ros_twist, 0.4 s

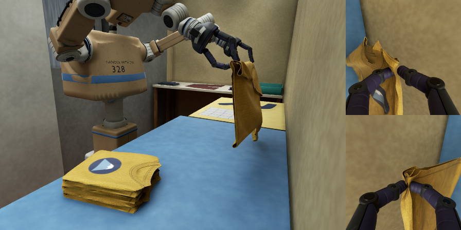R 668 -196 1176, 84 1 -54, -54 -1 -84, 1, tips 0 -2 144, 0 15 144. L 661 223 1177, 84 1 -54, 54 1 84, 0, tips 0 -2 144, 0 -18 144. Base. Camera 797 -834 1169, -44 86 -26, 89 46 2

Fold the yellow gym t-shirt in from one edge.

right_twist: {linear: {x: -0.031, y: 0.000, z: -0.103}, angular: {x: 0.00, y: 0.19, z: 0.00}}
right_gripper: {position: 0.000}
right_thumb: {thumb_x: 0.000, thumb_y: 0.000, thumb_z: 0.000}
right_index: {index_x: 0.000, index_y: 0.000, index_z: 0.000}
left_twist: {linear: {x: -0.030, y: 0.002, z: -0.104}, angular: {x: 0.00, y: 0.18, z: 0.00}}
left_gripper: {position: 0.000}
left_thumb: {thumb_x: 0.000, thumb_y: 0.000, thumb_z: 0.000}
left_index: {index_x: 0.000, index_y: 0.000, index_z: 0.000}
cmd_vel: {linear: {x: 0.000, y: 0.000}, angular: {z: 0.000}}
